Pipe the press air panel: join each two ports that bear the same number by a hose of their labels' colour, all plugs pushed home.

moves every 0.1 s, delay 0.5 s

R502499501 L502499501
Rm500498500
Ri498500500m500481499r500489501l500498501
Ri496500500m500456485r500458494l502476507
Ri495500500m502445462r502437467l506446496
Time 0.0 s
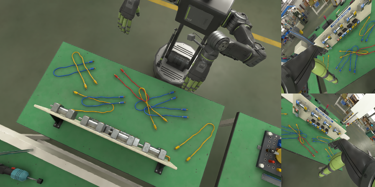C576 R487705396501600500450501414096t515488623i521606624m504606625r487607622l472604602e480699478 L558711325500600500550500587096t515512623i521394624m504394625r487393622l472396602e635704351

Rm502460457r503450448l507440468
Ri498500500m502483470l505463455
Rl501489465
Rm500499494l500500486
Rm500500495r500501495l500501494 L501499500
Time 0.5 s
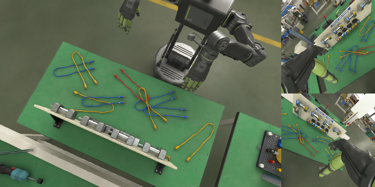C576 R487705396501600500450501414085t515488623i518605624m504571617r487576620l473588608e480699478 L558711325500600500550500587096t515512623i521394624m504394625r487393622l472396602e635704351

Lm500502500
Rr500500498 Li498500500m500519499r500511501l500502501
Rr500500499 Li496500500m500544485r500542494l502524507
Li495500500m502555462r502563467l506554496
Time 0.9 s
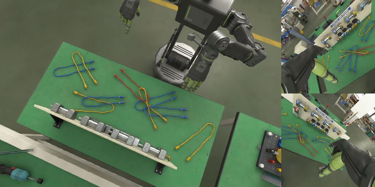C576 R487705396501600500450501414071t515488623i515605624m506543579r490539571l478538564e480699478 L558711325500600500550500587096t515512623i521394624m504394625r487393622l472396602e635704351

Lm502540457r503550448l507560468
Li498500500m502517470l505537455
Ll501511465
Lm500501494l500500486
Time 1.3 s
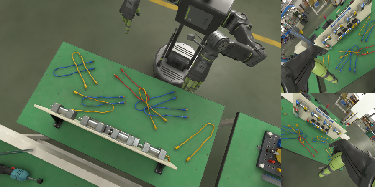C576 R487705396501600500450501414072t515488623i515606624m506543574r490540567l479539560e480699478 L558711325500600500550500587096t515512623i520394624m504407625r487401622l472398603e635704351

Rt500501500i500499500 Lm500500495r500499495l500499494
R502504497t500512501i500489501
R503511492t500512501i500487501
R504522486t500513499i500485495
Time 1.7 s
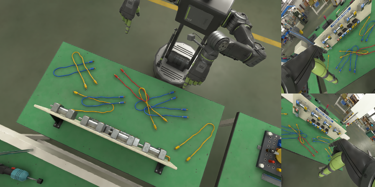C576 R487705396501600500450501414072t515488623i515606624m506543574r490540566l479539560e480699478 L558711325500600500550500587071t515512623i516395624m506457580r490461572l479462570e635704351

R505531479500501499500t500511493i500486487
R505538474502505496500t500513486i500487484
R505542472504510493500t501511485i501490489
R505545471506514491500t501511489i501490495e501503473
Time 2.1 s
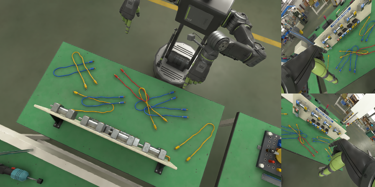C576 R488707395501600500450501414061t515495624i515598625m506543574r490540566l479539560e479700477 L558711325500600500550500587072t515512623i515394624m506457574r490460567l478461560e635704351

R506545470506516490500t501512495i501491499e502503470
R506544471504516490500e502506469
R506544472503516491500t500503500
R505545472502516493500t500499500
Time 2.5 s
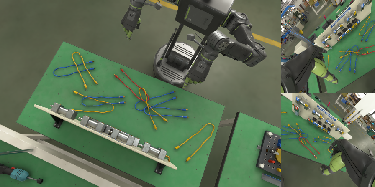C576 R489721386505600503445505416034t515512614i516578610m506543574r490540566l479539560e478703470 L558711325500600500550500587072t515512623i515394624m506457574r490460566l479461560e635704351

R505545472501517495500t500499500
R505545472498517496500t500499499i500499499
R506544472496517497500t500504498i501494498m500500499r500500499l500500499
R506544473495516499500t500502500i500499500m500501500r500501500l501500500
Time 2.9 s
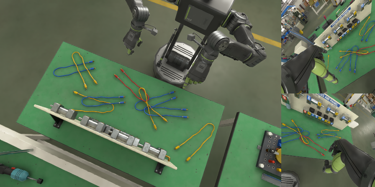C576 R492742373521597508429520432017t517524607i517569608m506543574r490540566l479539560e479705457 L558711325500600500550500587072t515512623i515394624m506457574r490460566l479461560e635704351

R506544473494516501500t501505499i501496499m500500499r500500499l500500499e509514473
R506544474492517502500t501501501i500502501m500500501r500500501l500500501
R505544474490517504500
R505545474489516506500
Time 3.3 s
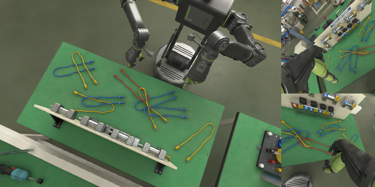C576 R494762360530595501417527452017t517523606i517568608m506543574r490540566l479539560e480712444 L558711325500600500550500587072t515512623i515394624m506457574r490460566l479461560e635704351

R505546475488516508500
R505544477488515509500r500500499l500500499
R505542480488514510500
R504535486490511508500
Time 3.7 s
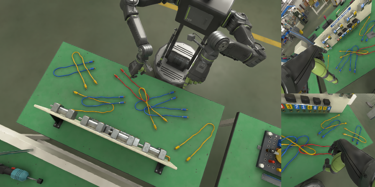C576 R496782347527595485407522472012t517527606i518566607m506543574r490540566l479539560e485719433 L558711325500600500550500587072t515512623i515394624m506457574r490460566l479461560e635704351

R502524493494507505500
R500513498
R500504500
hold
